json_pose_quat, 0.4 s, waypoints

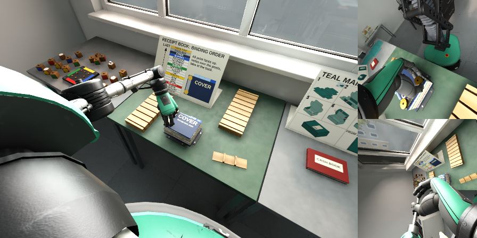R 424 -122 1338, -29 92 26, 70 38 -60, 19, tips 15 30 124, 24 64 125, 6 64 125, -10 40 66, -22 39 59. L 440 348 839, 0 1 -100, 47 88 1, 24, tips 15 -28 124, 24 -67 125, 6 -67 124, -10 -43 56, -22 -42 51. Base. Head 32 50. Camera 71 41 1442, 53 34 -78, 53 -85 -1
{"right": {"position": [0.424, -0.122, 1.338], "rotation": [0.757, -0.502, -0.345, -0.236], "gripper": 0.019, "thumb": [0.015, 0.030, 0.124], "index": [0.024, 0.064, 0.125], "middle": [0.006, 0.064, 0.125], "ring": [-0.010, 0.040, 0.066], "little": [-0.022, 0.039, 0.059]}, "left": {"position": [0.440, 0.348, 0.839], "rotation": [0.002, -0.243, -0.970, -0.006], "gripper": 0.024, "thumb": [0.015, -0.028, 0.124], "index": [0.024, -0.067, 0.125], "middle": [0.006, -0.067, 0.124], "ring": [-0.010, -0.043, 0.056], "little": [-0.022, -0.042, 0.051]}, "base": [0.000, 0.000, 0.000], "head": [0.559, 0.877]}

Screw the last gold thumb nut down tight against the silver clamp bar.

{"right": {"position": [0.424, -0.123, 1.337], "little": [-0.021, 0.039, 0.059]}, "left": {"position": [0.440, 0.348, 0.837], "rotation": [-0.001, 0.047, -0.999, -0.007], "gripper": 0.029, "thumb": [0.015, -0.024, 0.124], "index": [0.024, -0.069, 0.125], "middle": [0.006, -0.069, 0.125], "ring": [-0.010, -0.040, 0.062], "little": [-0.022, -0.041, 0.055]}}
